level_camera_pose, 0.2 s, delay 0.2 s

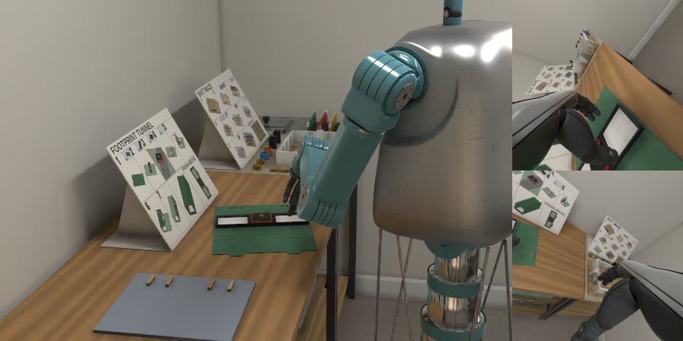R 332 481 1961, 0 100 0, -72 0 69, 96, tips 15 -12 123, 21 106 124, 4 106 125. L 75 686 1762, -35 94 3, -1 2 -100, 67, tips 15 -6 125, 21 -88 126, 4 -87 126. Base. Camera 733, -1 32 95, 100 3 0
R583620740500600500428500569096t500500500i500500500m500500500 L519671691465594503499502400067t500500500i500500500m500500500 B500500500

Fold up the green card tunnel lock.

L524664690465594502499502400067
